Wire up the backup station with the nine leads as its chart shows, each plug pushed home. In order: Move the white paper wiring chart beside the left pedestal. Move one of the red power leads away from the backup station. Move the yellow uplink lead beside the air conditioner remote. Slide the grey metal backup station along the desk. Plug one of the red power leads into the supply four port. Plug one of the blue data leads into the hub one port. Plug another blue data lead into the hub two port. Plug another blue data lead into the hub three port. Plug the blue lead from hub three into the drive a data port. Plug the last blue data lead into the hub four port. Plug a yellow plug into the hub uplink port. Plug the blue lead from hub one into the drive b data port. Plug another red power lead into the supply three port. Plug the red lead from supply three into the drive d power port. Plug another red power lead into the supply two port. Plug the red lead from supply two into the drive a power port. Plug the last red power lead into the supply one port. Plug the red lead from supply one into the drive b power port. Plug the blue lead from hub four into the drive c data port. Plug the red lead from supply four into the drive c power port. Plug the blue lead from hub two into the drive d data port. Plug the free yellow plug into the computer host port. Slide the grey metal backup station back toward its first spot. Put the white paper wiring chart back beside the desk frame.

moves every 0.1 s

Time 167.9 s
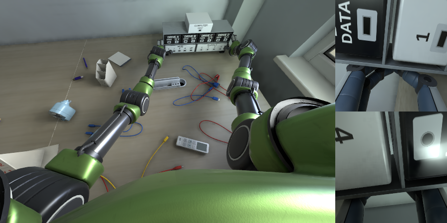C562 R612621470486498599505400499008t500490645i512522651m488508647e586604336 L487620455501498600503600502000t500506643i512495644m488499646e465604316 E488562

Ri500491498 Lt500508502i500496503m500494501
Ri500489497 Lt500508502i500495501m500492501
Ri500488496 Lm500493501
Ri500489496 Lt500502501i500495502
R497499497500500498500i500490496 L503497498500499500500t500499500i500495502m500498500
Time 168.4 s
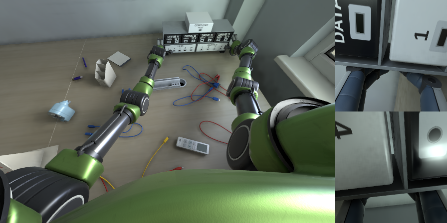C562 R612621469486498599504400499003t500490645i512512648m488508647e586604334 L486621455500499600502600501005t500514645i512493645m488491647e465604315 E488562

R495500497499500498500i500491496 L505497498500498501500t500498500i500494502
R493500497499500498500 L506497498500498501500t500498500i500495502
R492500498499500498500i500492497 L507496498500498501500i500495503
R490501498500500498500i500492497 L508496498500498501500i500495503
R489501497500500497500 L510496498500498501500t500499501i500494503
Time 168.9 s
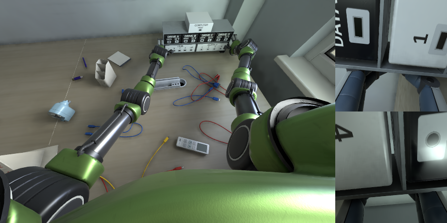C562 R612621469488499599502400499002t500490645i512510647m488508647e585605334 L487621455496499600501600501004t500512645i512492646m488490647e466602315 E488562

R487501497499500497500i500492496 L512496499500498502500t500499500
R486501498499500497500 L513496499500498502500
R485501498i500492496 Lt500499500
R485501498500499497500i500491496 L513496498500499502500t500499500
Li500494503
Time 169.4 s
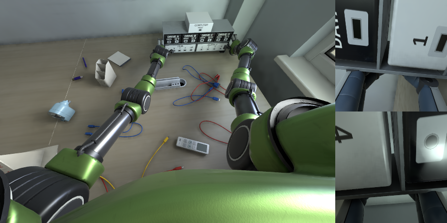C562 R612621469488500599501400500001t500490645i512509647m488508647e585606334 L487621455494499600502600501003t500511645i512492646m488490647e467601316 E488562

hold
Li500493503
Ri500492495
R485501496 L514495496
R485500494 L514493492
R485499492i500491495 L515492489
R485497490i500491495 L516491486
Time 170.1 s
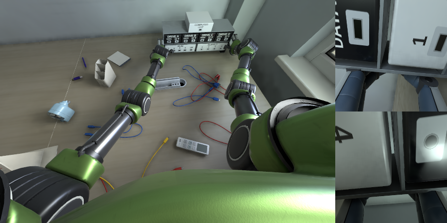C562 R612621468488500599501400500001t500490645i512509647m488508647e585607332 L487621454494500600502600500003t500510645i512491647m488490647e467603313 E488562

R486496489 L517490484
R486495488 L518489482501500503500
R485494486 L518488479
R485493485 L519488478i500494501
L518489481i500495500
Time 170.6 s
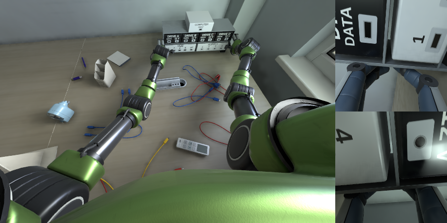C562 R612620465489501599501400501000t500490645i512505645m488508647e584610329 L487620449492502600502600498003t500510645i512490649m488490647e467608309 E488562

Li500495499
Ri500496497
Ri500497497 L518491488i500496499
Ri500498497 Li500496499
hold
Ri500499498 Li500497499
R484493492 L519489489i500497499
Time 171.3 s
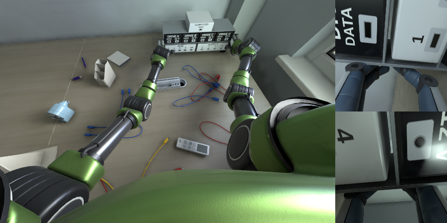C562 R612620464489501599501400502000t500490645i512506645m488508647e584610329 L487620448492502600502600498004t500510645i512490647m488490647e467609309 E488562

R483491492 L520487490
R482488493i500500499 L521486491i500497499
R482486493i500501499 L522485492i500497499
Ri500503500 Li500497499
hold
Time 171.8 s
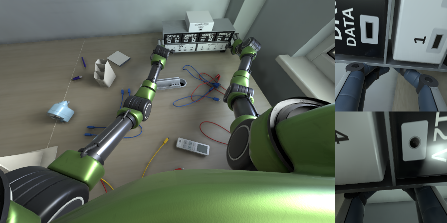C562 R612619464489501599501400501000t500490645i512502645m488508647e584610328 L487620449492501600502600499002t500510645i512492646m488490647e467609308 E488562

R481488494i500506501 L522486491
Ri500508501
Ri500509501 Li500495500
Ri500510501
Ri500512502 B498500500
Ri500513502 L523486491i500494500 B495501500
Ri500513502 B492501500
Ri500513502 B489501500
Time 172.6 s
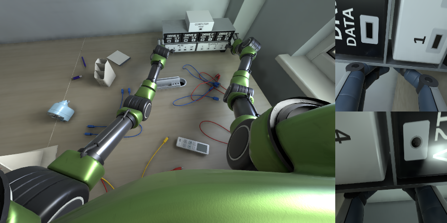C562 R612619464489501599501400501000t500490645i512504645m488508647e584610328 L487620449492501600502600499003t500510645i512491646m488490647e467609308 E488562

Ri500514502 B488502500
Ri500514502 B488502500
Ri500515502 B490501500
Ri500516503 B493501500
Ri500517503
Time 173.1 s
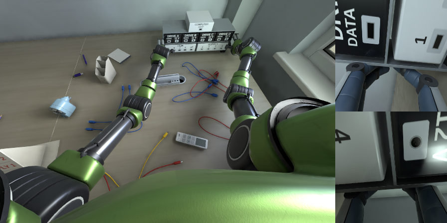C562 R612619464489501599501400501000t500490645i512504645m488508647e584611328 L487620449492502600502600498002t500510645i512493646m488490647e467608309 E488562

Ri500518504 Li500492501
hold
Ri500519504
Ri500520504 Li500491501
Ri500521504
hold
Ri500522505
Ri500523505 Li500491502
Li500490502
Ri500524505
hold
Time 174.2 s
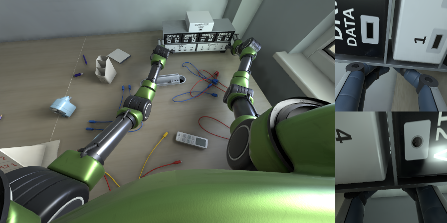C562 R612619463489502599501400502000t500490645i512505645m488508647e584611328 L487620449492502600502600499002t500510645i512492646m488490647e467609309 E488562

Ri500525505 L522486491
L520486491
Ri500526505 L518486490i500490502
L516486490
Ri500527505 L514486490
Li500489502
Ri500527505
hold
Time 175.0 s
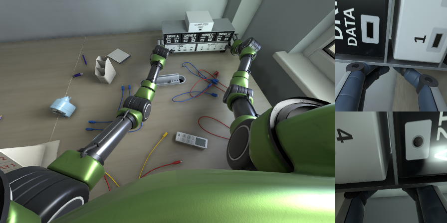C562 R611619463489502599501400502000t500490645i512506646m488508647e583611328 L486620448492502600501600498002t500510645i512492646m488490647e466609308 E488562

Ri500528506
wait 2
Ri500528505 Li500488502 B500501500
B499502500
Ri500528505 B499504500
B498506501
Ri500529505 B498507501
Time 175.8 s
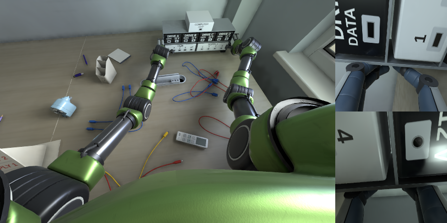C562 R612620463489502599501400503000t500490645i512507646m488508647e583611328 L486620448492502600501600498002t500510645i512492646m488490647e465609308 E488562

B498508501
Li500488502 B498509501
B497509501
Ri500530505m500501500 L507490492 B501498500
hold
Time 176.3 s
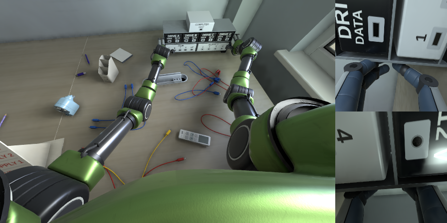C562 R613619463490503599501400503000t500490645i512506646m488508647e584612329 L487619449493501600501600499004t500510645i512489647m488490647e467609309 E488562

Li500491502
Ri500533506
Ri500533506
hold
Ri500534506 Li500492503
hold
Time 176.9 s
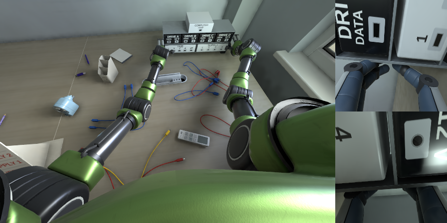C562 R612619463489501599500400501000t500490645i512506646m488509647e583612329 L487619448493501600501600500003t500510645i512490647m488490647e466610309 E488562

Ri500535506
Li500492502
Ri500536506
Ri500537506 Li500493502
hold
Ri500538506
hold
Ri500539506 L511493497
L507494496
L502495496
Ri500540506 L496496496i500493502
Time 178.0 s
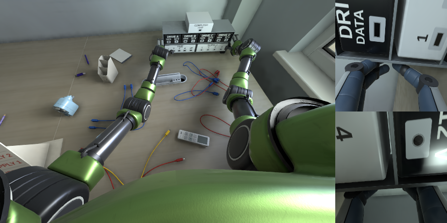C562 R611620463489502599500400502001t500490645i512507646m488509647e583612329 L486618448494500600501600500003t500510645i512490647m488490647e465611309 E488562

L492498498i500494502
Ri500540506 L490500503501500502500
L490501509501501502500
L492503515500502501500i500501500
Ri500539505 L494503517500502501500i500505498
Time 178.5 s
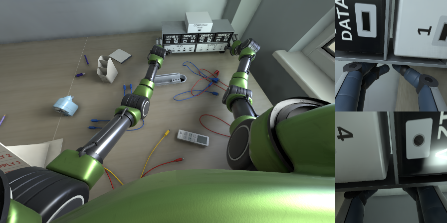C562 R610620464489502599500400502001t500490645i512508647m488509647e582613329 L483620452495499600499600500006t500510645i512485649m488490647e463608312 E488562

L496502513i500506498
L499500507500501500500
L503499502500501500500
L506498498
L507496496
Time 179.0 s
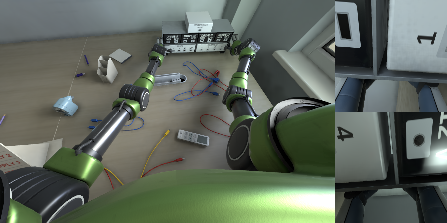C562 R611620463489502599500400502001t500490645i512509647m488509647e582613329 L484621457497499600498600500003t500510645i512490647m488490647e464598317 E488562

L508495495
hold
hold
hold
hold
B500501500
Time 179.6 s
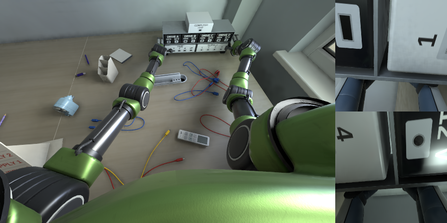C562 R612620463489502599500400502001t500490645i512508647m488509647e582613329 L485621457498499600499600501003t500510645i512491647m488490647e464597317 E488562

B499502500
B499504500
B498506501
B498507501
B497508501
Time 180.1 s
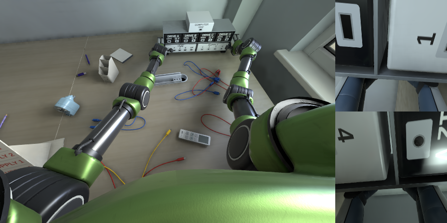C562 R612620463490502599501400502002t500490645i512509647m488509647e582612329 L486621457497500600498600500003t500510645i512491647m488490647e464596316 E488562

Ri500538504 B497509501
Ri500537504 B497510502
Li500500499 B501497500
L498496492
hold
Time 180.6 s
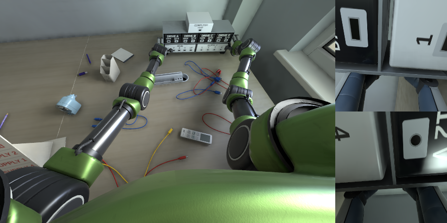C562 R612619463490502599500400502001t500490645i512507646m488509647e583613329 L485621457497500600499600500002t500510645i512492646m488490647e465597317 E488562

hold
Ri500538505 L505496495
Li500499501
hold
Ri500539506
hold
L506496496
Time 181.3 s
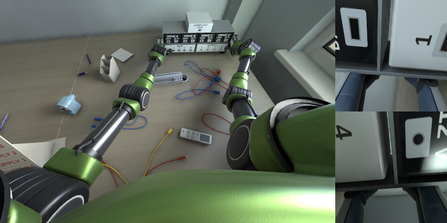C562 R612620463489501599500400501001t500490645i512508646m488509647e582613329 L485621457498499600500600501003t500510645i512492646m488490647e464598317 E488562

Li500498501
hold
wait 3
R480486505i500540506 L508494495
R480486504 L509493493
R479486503 L511491492i500498502
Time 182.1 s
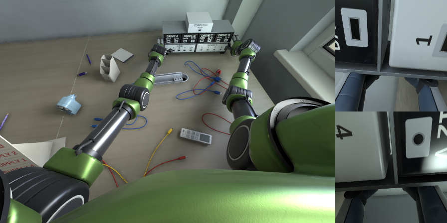C562 R612620463489502599500400502001t500490645i512508646m488509647e583613329 L486621457498499600500600501002t500510645i512492646m488490647e465598317 E488562

R479486502i500539506 L513490492
R479486502 L514488491i500497501
R479486502 L515487491i500496501
L515488491i500495501
Ri500538506 L515488491i500494501
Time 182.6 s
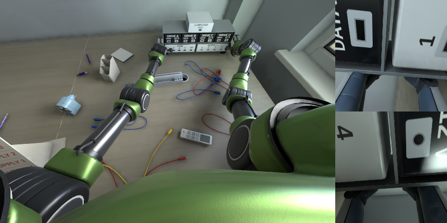C562 R612620462490502599500400502002t500490645i512509646m488509647e583614327 L486620456498500600500600500001t500510645i512494647m488490647e465600315 E488562

Li500492501
hold
Li500491501
R478486502i500537506 Li500490501
R479486501502499498500 L516488491
R479486500 L517487491501500502500i500490501
R479486499503500498500 L518487491501501502500i500489502
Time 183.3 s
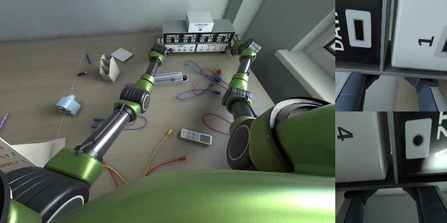C562 R612620461491503600500400503002t500490645i512509647m488509647e583614327 L486620456498500600500600500002t500510645i512493646m488490647e465600314 E488562

R479486499503500498500 L519486491
R479486499503500498500 L519486491i500489502
Li500488502
Ri500534504
hold
Ri500533504 Li500487502
hold
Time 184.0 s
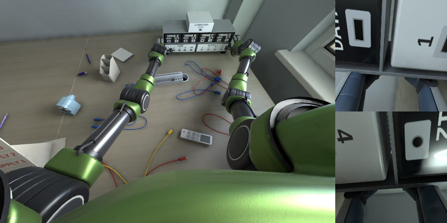C562 R612620461492503600501400503003t500490645i512511648m488509647e583615326 L486620455498500600501600500002t500510645i512493646m488490647e465600314 E488562

Ri500532504 B499501499
R480485499 Li500487502 B498502499
Ri500531504 L519485490i500487502 B496504498
B494505497
Ri500530503 Li500487502 B493507496
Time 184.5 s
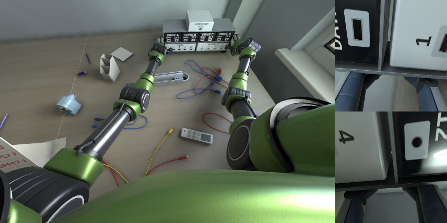C562 R612620461493503600502400503003t500490645i512512649m488509647e583614326 L486621455498501600501600499003t500510645i512491646m488490647e465599314 E488562

Ri500528503 L519484485 B492508496
L519484485502501503500 B491509495
Ri500524502 Li500488502 B490509495
Ri500522501 L519486485m500501500 B489510495
Ri500517500 B489511494
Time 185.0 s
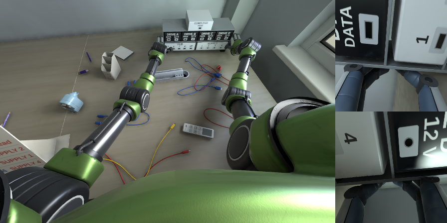C562 R612619462493503600502400503007t500490645i512520650m488509647e583614327 L486620455497502600501600498004t500510645i512488647m488491647e466599314 E488562

Ri500515500 L519488486i500491502 B489511494
Ri500510500 Li500493501 B489511494
Ri500507500 Li500494501 B489512493
Ri500502499 L518488481i500496500 B489512493
Ri500498498 Li500498500 B490511493
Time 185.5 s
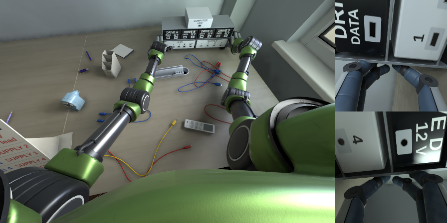C563 R611618460494503600503400503009t500490645i512523650m488509647e581615323 L485620453497503600501600498006t500510645i512485649m488491647e464601310 E488562

Ri500495497 Li500499499 B490511493
Ri500494497 L518489481i500500499 B491510494
Ri500492497 Li500501498 B493507496
R483497493i500491496 Li500502498 B495504498
Ri500491496 Li500503497 B497502499
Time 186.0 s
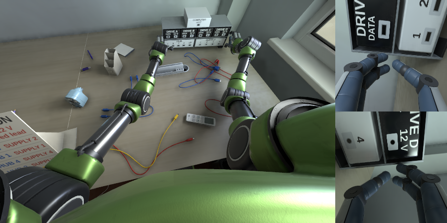C562 R611615462496501600501400501006t500490645i512518649m488509647e582615327 L486617454495501600500600499005t500510645i512486649m488491647e466602314 E488562

Ri500490496
Ri500489495 Li500505496
Ri500487494 L519498492i500506496
Ri500485493 Li500507496
Ri500483493 L519497493i500508496
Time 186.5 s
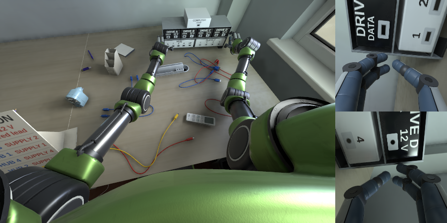C562 R612616462496500600501400500006t500490645i512518649m488509647e581615327 L486618455495500600500600500005t500510645i512485648m488491647e466601314 E488562

Ri500482492 Li500509496
Ri500481491 L519498493i500510495
Ri500479491 Li500511495
Ri500478490 L519499494i500511495
Ri500477490 Li500512495
Ri500477489 Li500512494
Ri500476488 Li500513494
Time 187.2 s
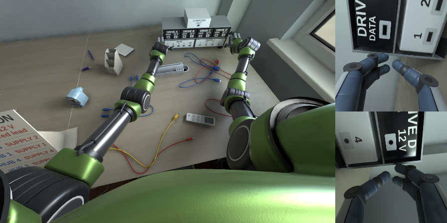C562 R612615463496499600501400499004t500490645i512515648m488509647e582615328 L486617456495499600500600501004t500510645i512487647m488491647e466600315 E488562

Ri500475488 Li500513494
R484505497i500475487 Li500514494
R488505498i500474486 L516500494i500515494
R492506498i500474486 L511500494
R497506498i500473485 L506500494i500515493
R502506498i500473485 L501501494
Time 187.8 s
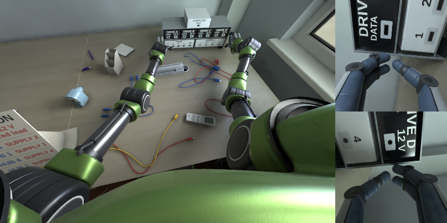C562 R612615463493500600500400500000t500490645i512502643m488509647e582614328 L486617456497499600500600501003t500510645i512491647m488491647e466601315 E488562

R507506499 L497501493i500514493
R513498499i500504503 L492501493
R510498499i500512507 L492500496i500507496
Ri500513507 L493499498i500494503
Rt500501500i500510505 Li500490505
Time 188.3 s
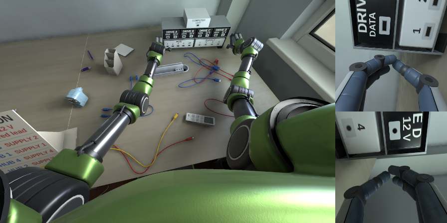C562 R615616463491500600499400500000t500490645i512505645m488509647e584612329 L484617455499499600498600501000t500511646i512499643m488491647e464604314 E488562

Ri500505502
hold
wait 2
Li500499500
R499499499 L498499497
hold
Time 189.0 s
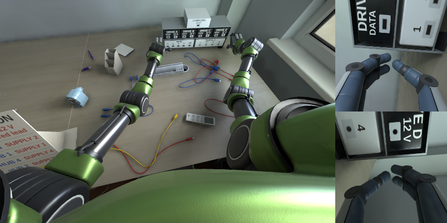C562 R615616463491500600499400500001t500490645i512508646m488509647e584612329 L484617454499499600498600501002t500511645i512491646m488491647e464604314 E488562

hold
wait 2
R499495499e501491503 L499496498e501489503
R499488499e501484503 L499489498e501482503
R499479498e501476503 L499479498e501474503
R499471498e501471503 L499471497e501469503
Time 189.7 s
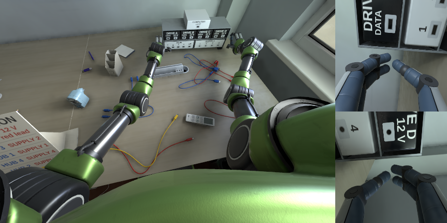C562 R615616463491500600499400500001t500490645i512508646m488509647e584612329 L484617454499499600498600501002t500511645i512491646m488491647e464604313 E488562

R499467498e501469503 L499468497e501467503
R499469498e501469504 L499470497e501467504
R499472498e501469503 L499472498e501467504
R499474498e501470503 L499474498e501467504
R499475498e501470503 L499475498e501468503
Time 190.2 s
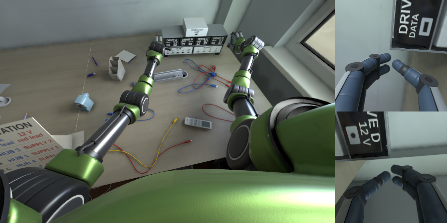C562 R615615463491500600499400500001t500490645i512508646m488509647e584611329 L484616454499499600498600500002t500511645i512491646m488491647e464604314 E488562

R499478498e501471503 L499478497e501469503
R499484498e501475502 L499484497e501472503
hold
hold
hold
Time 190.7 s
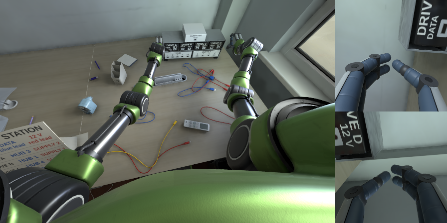C562 R615617463491500600499400500001t500490645i512508646m488509647e584612329 L484618454499499600498600501002t500511645i512491646m488491647e464605313 E488562

hold
hold
hold
hold
R498499497 L498499496 B502500500
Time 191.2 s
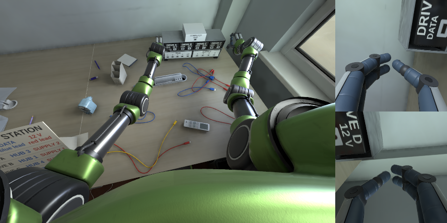C562 R615616463491500600499400500001t500490645i512508646m488509647e584612329 L484617454499499600498600501002t500511645i512491646m488491647e464605313 E488562

R497499495 L497499493 B504500499
R496499494 L496499491 B506500498
R496498492500499500500 L496499489500499500500 B508500497
R495497490 L495498486 B511500497
R494498487 L494498483 B512500496
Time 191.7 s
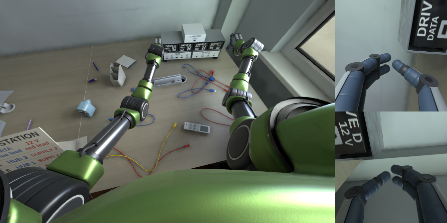C562 R613617459491501600499400501001t500490645i512508646m488509647e582615324 L482618449498500600498600500002t500511645i512491646m488491647e462610308 E488562

R493497486500499499500 L493498480501499500500 B513500496
R492496483 L493498478 B513500496
R492494483501498500500 L493497477501498500500 B513500496
R492497483 L493498477 B514501495
R493497484501498500500 L493499478 B514502495
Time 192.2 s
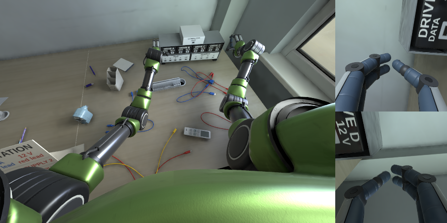C562 R610616452489500599499400500001t500490645i512508646m488509647e580622319 L479617440496499600498600501002t500511645i512491646m488491647e460621300 E488562

R493500486 L493501480500499500500 B513502495
R495501488 L495501483500498500500 B513502496
R498505490499499501500 L499503485 B513501496
R499507492499498501500 L500503488 B513500495
R498504493 L498503487499499500500 B513500495
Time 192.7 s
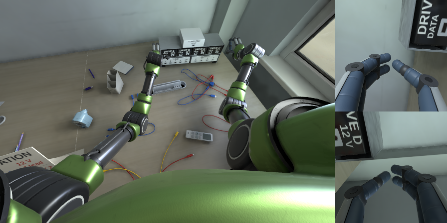C562 R610617450487501599499400500001t500490645i512508646m488509647e582625320 L479617435494499600498600501002t500511645i512491646m488491647e462626299 E488562

R496499491 L496500486 B512501495
R494497490 L495498486 B511501496
R495497490 L496498488500499500500 B508501497
R497499493 L498498491 B506500498
R499499495500499500500 L499498494 B504500499
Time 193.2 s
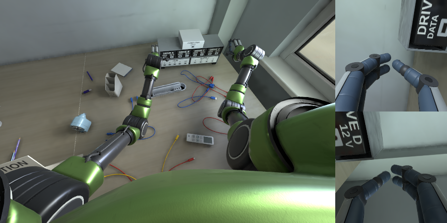C562 R609616447486500599499400500001t500490645i512508646m488509647e581627318 L478617430493500600498600500002t500511645i512491646m488491647e461629296 E488562

L499499496
hold
hold
L499499498
hold
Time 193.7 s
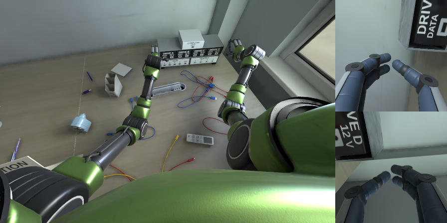C562 R608616447485501599499400500001t500490645i512508646m488509647e581627318 L478617430493500600498600500002t500511645i512491646m488491647e461630296 E488562

hold
hold
R498506504 L499507504
R497515510 L498515509
R496527517 L497526516500499499500
R495534522 L496533521500498499500
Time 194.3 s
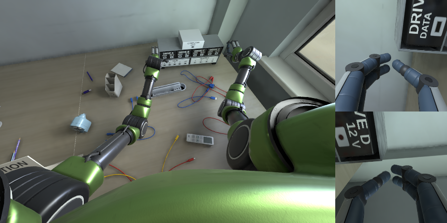C562 R608622450485501599499400500001t500490645i512508646m488509647e581626319 L478622433493500600498600500002t500511645i512491646m488491647e461629297 E488562

R495538525500500501500 L496538523500498499500
R495539525 L496538524500498499500
R495537523 L497536522
R495533521500500500500 L497532519500499499500
R496524516 L498524514500499499500
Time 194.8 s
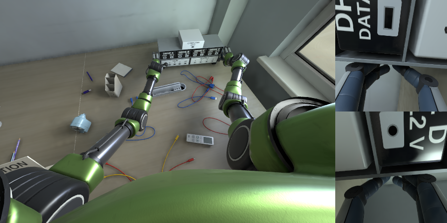C562 R606638461485500599500400500001t500490645i512508646m488509647e581619326 L476638443490500599499600500002t500511645i512491646m488491647e461621304 E488562

R497515510500500500500 L499516509
R496507503 L501507505
R494502500 L504503501
R492499498 L506499500
R491498497 L507499499
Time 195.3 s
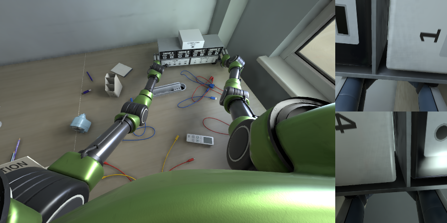C562 R604644465485500599500400500001t500490645i512508646m488509647e581615329 L477644447489500599500600500002t500511645i512491646m488491647e463616308 E488562

R491498497 L507499499
R489498498i500501500 L509498499
R487498497 L511498499
R485499497 L513497499i500501500
R484499497 L513497499
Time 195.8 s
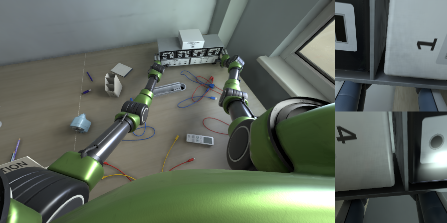C562 R603644464485500599502400500001t500490645i512507646m488509647e580616328 L478644447489500599502600500003t500511645i512490646m488491647e463615308 E488562

Ri500503501 Li500502500
hold
R485499498 Li500503500
Ri500504501
hold
L513496499
R484498498i500505501 L514494498i500503500
